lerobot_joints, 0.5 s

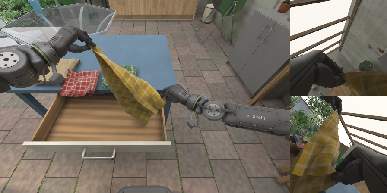R joints 71 63 -101 122 -57 -17 127, 485 -79 900, 45 54 -71, 45 54 71, 0, tips 12 32 105, 16 41 105, 4 41 106, -11 38 102, -24 40 92. L joints 123 77 -122 130 165 17 -69, 523 173 1117, 67 -47 -57, -47 33 -82, 0, tips 12 -34 105, 19 -41 105, 2 -39 106, -11 -38 102, -23 -40 91. Torso joints 657. Base. Head 0 50. Camera 130 0 1323, 64 0 -77, 0 -100 0
{"right_j1.pos": 71.1, "right_j2.pos": 62.6, "right_j3.pos": -100.7, "right_j4.pos": 122.3, "right_j5.pos": -56.9, "right_j6.pos": -17.0, "right_j7.pos": 127.0, "right_grip.pos": 0, "right_thumb_x.pos": 11.9, "right_thumb_y.pos": 31.9, "right_thumb_z.pos": 105.5, "right_index_x.pos": 16.1, "right_index_y.pos": 41.4, "right_index_z.pos": 105.2, "right_middle_x.pos": 4.4, "right_middle_y.pos": 40.9, "right_middle_z.pos": 106.4, "right_ring_x.pos": -10.7, "right_ring_y.pos": 38.5, "right_ring_z.pos": 101.8, "right_little_x.pos": -23.5, "right_little_y.pos": 39.9, "right_little_z.pos": 91.7, "left_j1.pos": 123.3, "left_j2.pos": 76.9, "left_j3.pos": -121.7, "left_j4.pos": 129.6, "left_j5.pos": 165.2, "left_j6.pos": 16.6, "left_j7.pos": -68.8, "left_grip.pos": 0, "left_thumb_x.pos": 11.8, "left_thumb_y.pos": -34.1, "left_thumb_z.pos": 104.7, "left_index_x.pos": 18.9, "left_index_y.pos": -40.5, "left_index_z.pos": 105.0, "left_middle_x.pos": 2.3, "left_middle_y.pos": -38.9, "left_middle_z.pos": 106.0, "left_ring_x.pos": -10.8, "left_ring_y.pos": -38.2, "left_ring_z.pos": 102.1, "left_little_x.pos": -23.2, "left_little_y.pos": -40.2, "left_little_z.pos": 91.3, "t1.pos": 657.1, "forward.pos": 0.0, "left.pos": 0.0, "turn_left.pos": 0.0, "pan.pos": 0.0, "tilt.pos": 49.9}

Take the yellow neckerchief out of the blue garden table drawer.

{"right_j1.pos": 70.0, "right_j2.pos": 54.4, "right_j3.pos": -104.6, "right_j4.pos": 119.7, "right_j5.pos": -54.7, "right_j6.pos": -23.3, "right_j7.pos": 122.9, "right_grip.pos": 0, "right_thumb_x.pos": 14.5, "right_thumb_y.pos": 52.2, "right_thumb_z.pos": 97.6, "right_index_x.pos": 16.7, "right_index_y.pos": 31.2, "right_index_z.pos": 100.6, "right_middle_x.pos": 4.3, "right_middle_y.pos": 34.0, "right_middle_z.pos": 102.6, "right_ring_x.pos": -10.7, "right_ring_y.pos": 38.8, "right_ring_z.pos": 101.7, "right_little_x.pos": -23.4, "right_little_y.pos": 40.6, "right_little_z.pos": 91.6, "left_j1.pos": 123.1, "left_j2.pos": 76.9, "left_j3.pos": -121.5, "left_j4.pos": 129.6, "left_j5.pos": 164.9, "left_j6.pos": 16.6, "left_j7.pos": -68.7, "left_grip.pos": 0, "left_thumb_x.pos": 14.4, "left_thumb_y.pos": -50.8, "left_thumb_z.pos": 98.2, "left_index_x.pos": 17.1, "left_index_y.pos": -32.9, "left_index_z.pos": 101.4, "left_middle_x.pos": 4.2, "left_middle_y.pos": -33.9, "left_middle_z.pos": 103.3, "left_ring_x.pos": -10.8, "left_ring_y.pos": -38.9, "left_ring_z.pos": 102.1, "left_little_x.pos": -23.1, "left_little_y.pos": -40.6, "left_little_z.pos": 91.3, "t1.pos": 657.9, "forward.pos": 0.2, "left.pos": -0.2, "turn_left.pos": 0.0, "pan.pos": -0.2, "tilt.pos": 49.9}
